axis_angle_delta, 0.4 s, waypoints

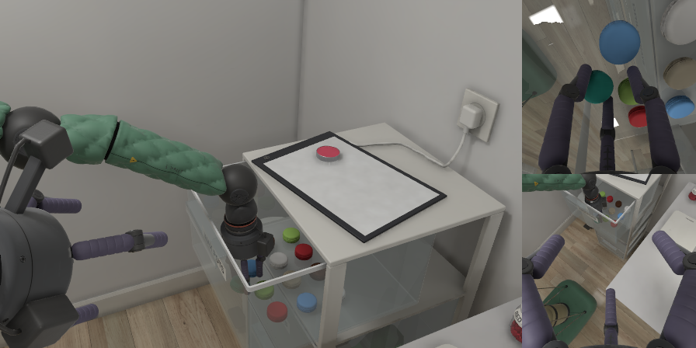R 457 -259 1125, 63 54 -56, 77 -50 39, 102. L 721 63 691, 7 0 -100, 99 14 7, 48. Camera 448 -626 1431, 34 77 -54, 92 -40 0

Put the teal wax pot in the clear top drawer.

right position: 0.0 0.0 0.0; rotation: -0.73 -0.68 -0.04 0.1
left position: -0.3 -0.1 -0.5; rotation: -0.61 0.70 -0.38 0.3; gripper: 6.3
